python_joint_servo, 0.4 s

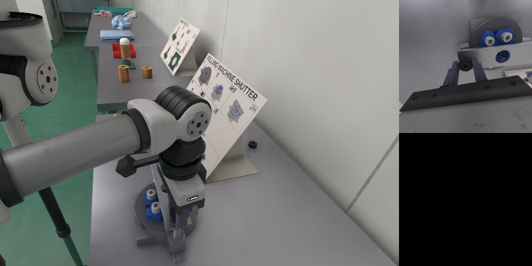R joints 104 93 -86 132 -85 91 -164, 520 -223 120, 0 0 -100, -19 98 0, 31. Torso joints 685. Base. Camera 462 -500 503, 25 79 -56, 97 -24 8
arm.servo_j([1.823, 1.620, -1.507, 2.296, -1.487, 1.586, -2.862])
arm.gripper.move(0.031)
torso.move(0.685)
base.move(0.000, 0.000, 0.000)

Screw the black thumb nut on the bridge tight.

arm.servo_j([1.826, 1.641, -1.517, 2.297, -1.478, 1.562, -2.369])
arm.gripper.move(0.000)
